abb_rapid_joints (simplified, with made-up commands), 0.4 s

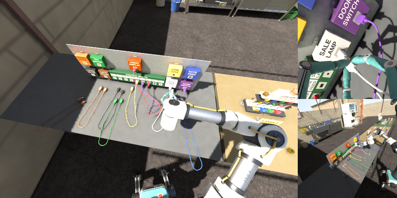R joints 147 47 -106 116 -125 88 91, 757 -235 98, 78 -33 -53, -49 20 -85, 8, tips 0 -4 197, 13 6 199, -12 6 199. Torso joints 83. Base. Camera 403 -18 748, 46 -8 -89, -18 -98 0
MoveAbsJ [146.6,46.5,-106.0,116.2,-125.1,88.3,91.0], v10, fine, tool0;
g_MoveTo 8.4;
Set_thumb [0.0,-4.1,197.2];
Set_index [13.2,5.9,198.9];
Set_middle [-11.8,5.9,199.0];
Set_torso [83.0];
Set_base [0.0,0.0,0.0];

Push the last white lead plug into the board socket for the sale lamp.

MoveAbsJ [142.2,36.4,-105.1,107.9,-128.3,86.0,92.7], v200, fine, tool0;
g_MoveTo 10.5;
Set_thumb [0.0,7.0,193.2];
Set_index [-12.7,-3.1,187.9];
Set_middle [14.2,-4.1,188.0];
Set_torso [84.9];
Set_base [0.0,0.1,0.0];
